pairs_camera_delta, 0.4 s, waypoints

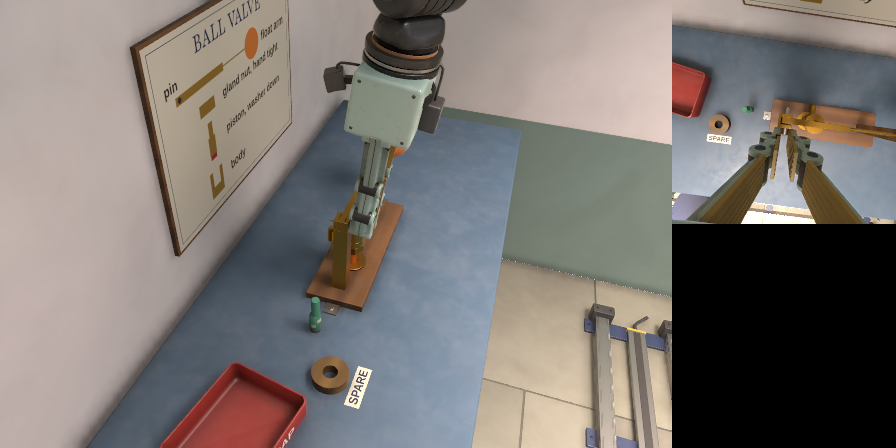R 41 -8 793, -14 75 65, 32 -59 74, 11. Camera 645, 2 -78 -63

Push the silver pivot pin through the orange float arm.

position x=-1 y=-1 z=+1 rotation rx=-0.1 ry=+0.1 rz=-0.1 grip=+14
